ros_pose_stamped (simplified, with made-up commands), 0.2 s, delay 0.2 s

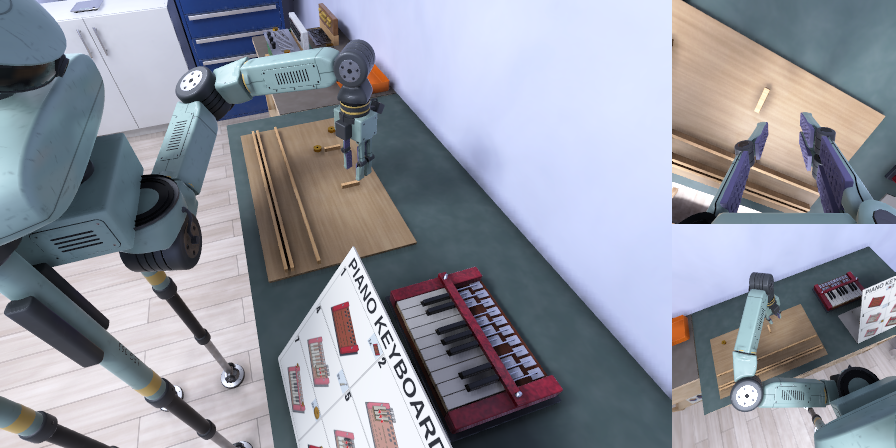R 654 150 111, 0 0 -100, 45 -89 0, 40. Base. Camera 436 -501 641, 16 66 -73, 96 -28 -4
pose: {position: {x: 0.6544, y: 0.1500, z: 0.1109}, orientation: {x: 0.972, y: 0.234, z: 0.002, w: 0.002}}
gripper: {position: 0.0401}
base: {forward: 0.0000, left: 0.0000, turn_left: 0.000}

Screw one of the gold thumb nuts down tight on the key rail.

pose: {position: {x: 0.6356, y: 0.2515, z: 0.1112}, orientation: {x: 0.997, y: 0.082, z: 0.001, w: 0.000}}
base: {forward: -0.0002, left: 0.0000, turn_left: 0.000}
